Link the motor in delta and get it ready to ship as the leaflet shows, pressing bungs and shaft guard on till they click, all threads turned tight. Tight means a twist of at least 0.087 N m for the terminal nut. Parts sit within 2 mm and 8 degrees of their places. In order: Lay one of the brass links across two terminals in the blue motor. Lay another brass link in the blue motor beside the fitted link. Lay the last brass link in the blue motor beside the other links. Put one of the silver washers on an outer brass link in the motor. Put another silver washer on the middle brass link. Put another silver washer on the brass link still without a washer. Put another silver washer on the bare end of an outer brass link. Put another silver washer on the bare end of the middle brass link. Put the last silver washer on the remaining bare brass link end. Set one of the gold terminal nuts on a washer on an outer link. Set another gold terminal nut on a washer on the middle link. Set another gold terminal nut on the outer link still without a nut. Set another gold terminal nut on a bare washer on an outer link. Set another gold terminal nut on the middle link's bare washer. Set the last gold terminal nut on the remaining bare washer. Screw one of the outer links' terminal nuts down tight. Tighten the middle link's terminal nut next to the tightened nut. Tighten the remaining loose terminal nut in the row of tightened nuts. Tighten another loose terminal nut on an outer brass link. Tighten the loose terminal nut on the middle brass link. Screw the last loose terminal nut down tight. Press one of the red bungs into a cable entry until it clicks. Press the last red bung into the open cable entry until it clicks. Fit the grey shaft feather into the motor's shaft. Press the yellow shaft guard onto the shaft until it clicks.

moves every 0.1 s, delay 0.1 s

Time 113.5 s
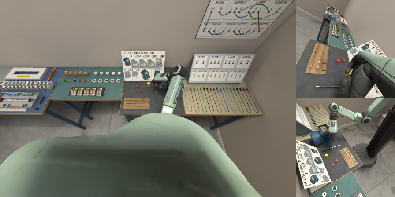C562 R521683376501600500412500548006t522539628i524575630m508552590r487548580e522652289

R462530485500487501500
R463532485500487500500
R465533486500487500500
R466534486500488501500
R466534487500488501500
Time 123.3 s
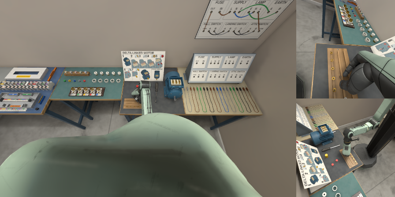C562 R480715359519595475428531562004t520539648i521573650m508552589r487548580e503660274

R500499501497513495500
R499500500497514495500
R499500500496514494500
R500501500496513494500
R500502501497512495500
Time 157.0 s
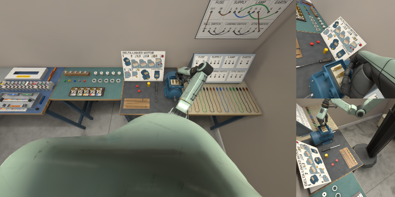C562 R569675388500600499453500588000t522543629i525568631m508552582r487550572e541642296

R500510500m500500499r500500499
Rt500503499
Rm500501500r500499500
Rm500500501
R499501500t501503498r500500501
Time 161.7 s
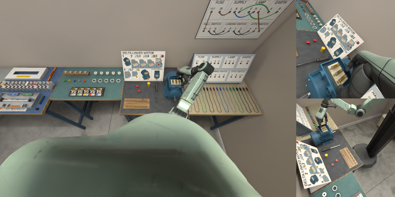C562 R570674389500600500455500589045t522514648i519605650m508552589r487548579e542642296

Rt498489497i501507498
Rt499496499
hold
hold
Ri500501500
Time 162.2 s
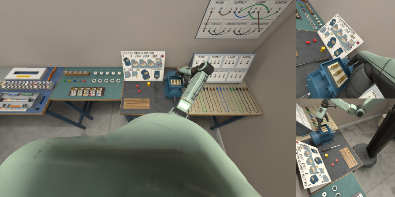C562 R570674389500600500455500589082t520487647i520624648m508552589r487548579e542642296

hold
Rt500504501i500498501
R497498499t500508501i500489502
R492496497t500511501i500486502
R488494496t500511500i500486500
R487494496500501500500t500510500i500489500
R483492494t500510500i500490500
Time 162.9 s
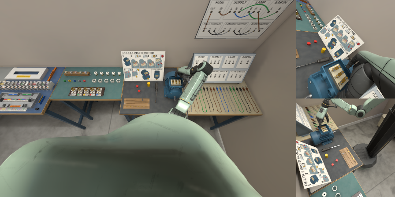C562 R567672387500600500455500589063t520499649i520611650m508552589r487548579e540643295

R478489492t500511500i500490500
R473488491t500511500i500489500
R471488491t500511500i500489500
R469492490t500510500i500489500
R467496489500500501500t500510500i500489500
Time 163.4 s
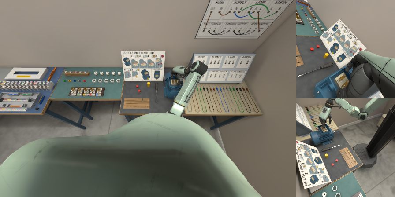C562 R555667383501600500456500590039t520515649i520594650m508552589r487548579e533648292

R467501489t499510500i500489500
R467505489t500510500i501489500
R465508488t500510500i501494500
R464510488t500510500i500495500
R465513488500501500500t500502499i500496499
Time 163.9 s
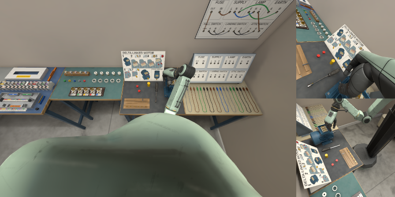C562 R536668377500600500456500590016t520530649i521578650m508552589r487548579e523654284

R465515488t500503499i501492499m500500497r500501497
R465517488t500501500i500499500m500500501r500500501
R464518488t500501500i500501500m500500501r500500501
R464519488t500504499i500498499m500500499r500500499
R464520488t500502500i500501500m500500501r500500501
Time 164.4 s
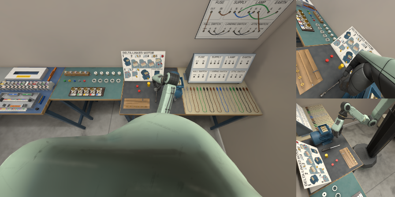C562 R516676370501600500457500590008t520535648i521574650m508552589r487548579e513660272

R464522488i500499500m499500500r500500501
R463523488500501501500t500502500i500498500m500500498r500500498
R462523487t500503499m500500496
R462524487t500500501i500503501m500500501r500500501
R462525487t500499501
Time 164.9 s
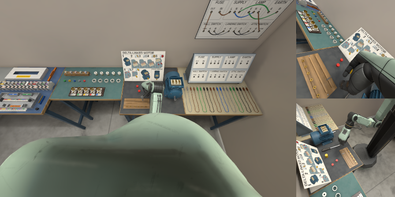C562 R496688364500600500457500590003t520539648i521571649m508552587r487548577e507663259

R462525487
R461525487
R460526486
R460526486
R460526486500501500500
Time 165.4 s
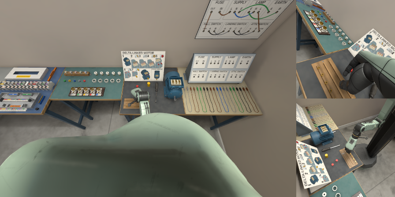C562 R474702356501600500457500591006t520538649i521575650m508552589r487548580e505664248

R461526487
R463525488
R472521492
R484518497
R494512500
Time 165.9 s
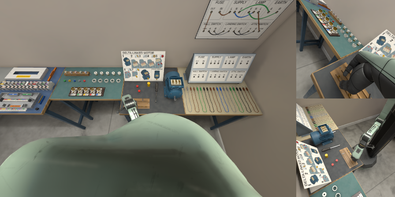C562 R454716350501600500458501591006t520538649i521575650m508552589r487548580e505664246

hold
R500500501
hold
hold
R499502502
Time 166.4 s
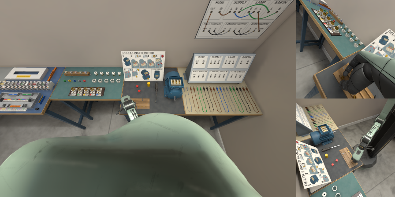C562 R452719350501600500458500591006t520538649i521575650m508552589r487548580e505664246

R498506505
R498508505
R499507503
R500505501
R500502500
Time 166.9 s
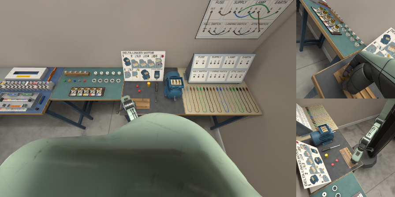C562 R452722352501600500458500591006t520538649i521575650m508552589r487548580e504664248

hold
Ri499501500
Rt500501500i499500500
Rt500505500i500496500
Rt500506500i501495500
Rt500506500i501494500
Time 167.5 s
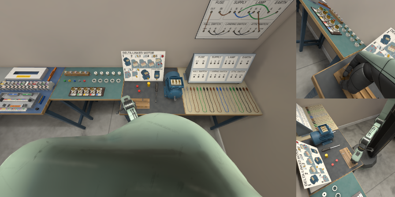C562 R452722352500600500458500591003t520540649i521573650m508552589r487548580e504664248

R500501499500500500500t500503500i501494500
Rt500500499i501494500
R500501500t500503499i500498499
Rt500507498i500495498m500500499r500500499
Rt501512497i501492497m500500496r500500496
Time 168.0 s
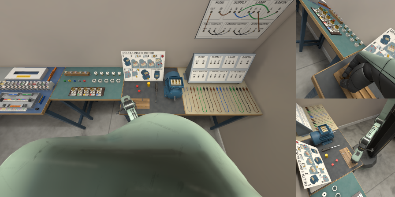C562 R451722352500600500458500591000t520542649i522569651m508552589r487548580e504664248

Rt501513496i502489496
Rt501512497m500500496r500500496
Rt501511497m500500496r500500497
Rm500500496r500500497
R500501500m500500496r500500497
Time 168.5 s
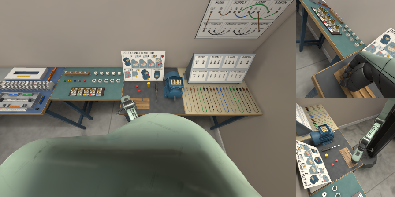C562 R452723352500600500458500591000t520544649i522568650m508553583r487548574e504664248

Rm500500496r500501497
hold
R500497500m500500497r500501497
R500490500
R505483502m500501497r500501497
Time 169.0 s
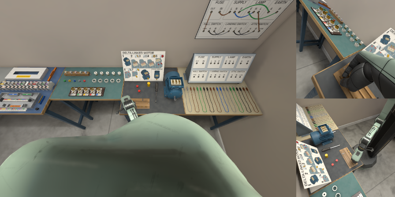C562 R452721351500600500458500591000t520544649i522568650m508553578r487550570e504664248

R513479506500499500500
R522478509500497500500
R528480512500496500500i501490497r500501499
R531481514500496500500
R532482514500496500500
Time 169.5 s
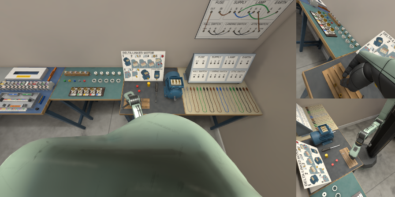C562 R462711356500600500454500589000t519544649i522568650m508554576r487551567e504664249

R532481514500496500500
R532482513499496499500
R532482513499496499500
R532482514500496500500
R531482514500496500500
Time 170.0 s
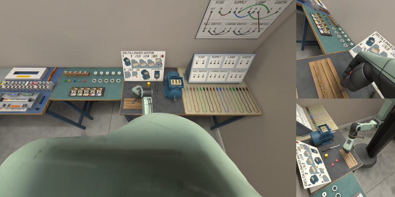C562 R480700363500600500447500585000t519544649i522568650m508554576r487551567e505663256

R531482514500496499500
R532481514500496499500
R532482513499496500500
R532482513499496500500
R532482514500496499500
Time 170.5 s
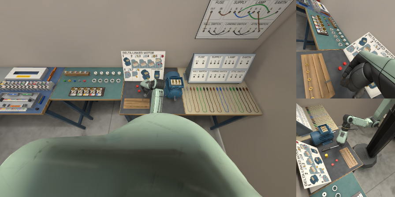C562 R497690371500600500441500580000t519544649i522568650m508554576r487551567e508661267

R532483514500496499500
R533483514500496500500
R533484514500496500500
R533484514500496500500
R533484513500496500500
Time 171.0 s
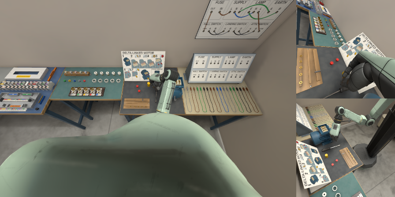C562 R516681379500600501434499575000t519544649i522568650m508554576r487551567e516657281

R533485514499496499500
R533486514499495499500
R534487514500495500500
R534490515500496500500
R535492515500496500500
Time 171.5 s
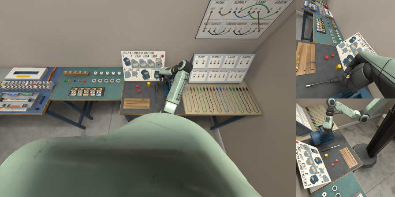C562 R534673386499600500428500569000t519544649i522568650m508554576r487551567e527648294

R535495515500496500500
R535498515501496499500
R532501513501496499500
R527503511500496499500
R517507507
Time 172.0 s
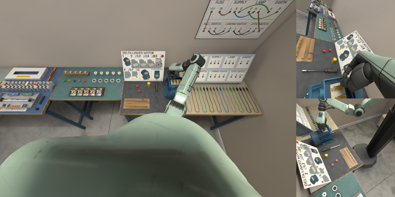C562 R553672394500600500422500563000t519544649i522568650m508554576r487551567e539637305

R506510503
R501509500
hold
hold
hold
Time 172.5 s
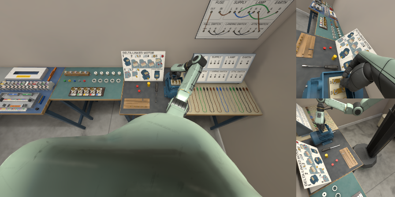C562 R556675396500600500422500562000t519544649i522568650m508554576r487551567e541634307

R500502499
R500503498
R500502499
R500501500
Rt503510497
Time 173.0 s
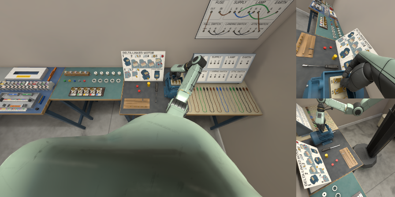C562 R556676395500600500422500562000t519544649i522568650m508554576r487551567e541635307

R499501500
hold
hold
R500500499
hold
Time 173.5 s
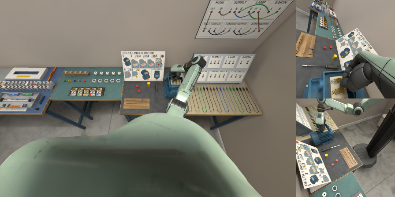C562 R556677395500600500422500562000t521544649i522568650m508554576r487551567e541635307

R501501500
hold
R500502500
R500503500
Rt500510497
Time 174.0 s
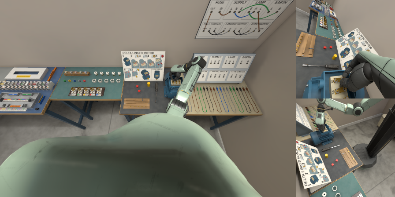C562 R556677395500600500422500562000t521544649i522569650m508554576r487551567e541635307

hold
hold
Rt501505498i501494498
Rt501500500i500499500
Rt501499500i500501500
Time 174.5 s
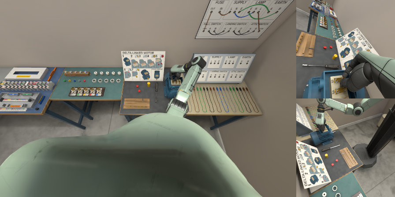C562 R556678395500600500422500562000t520544649i522569650m508554576r487551567e541635307

Rt500499500
Rt500499500i500501500
Rt500499500i500501500
Rt500495500i499504500m500500501r500500501
Ri499505499m500500502r500498506
Rt499497500i499503500m500499508r500497508
Rm500499506r500497508
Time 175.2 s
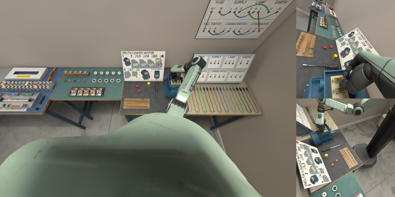C562 R556678395500600500422500562006t520539649i521574650m508554577r487550571e541635307

Ri500499500m500497506r500499506
Rm500498505r500500504
Rr500501503
Rt499500500m500500503
Rm500501502r500500501
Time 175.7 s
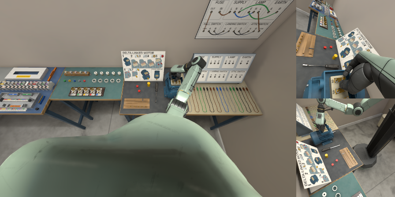C562 R556678395500600500422500562004t520539649i521574650m508550587r487548579e541635307

R499495500t499498500i500501500
R498487499m500501502
R488485494500501501500t500499500m500501502
R472491487500504501500
R460499480500506500500
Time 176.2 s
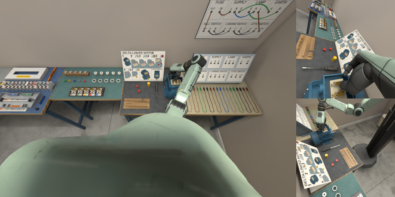C562 R552673393500600500423500563007t519537649i521575650m508552589r487548580e540636306

R454505478500506500500
R453510477500506500500
R455515478499507500500
R457519478499507501500
R457521479500506501500
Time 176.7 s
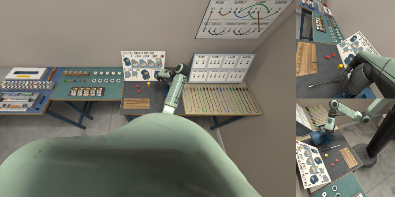C562 R528678381501600500431500573007t519537649i521575650m508552590r487548580e524651290

R457522479500506500500
R457522479500506500500
R458524479500506501500
R459525479500506501500
R459525480500506501500
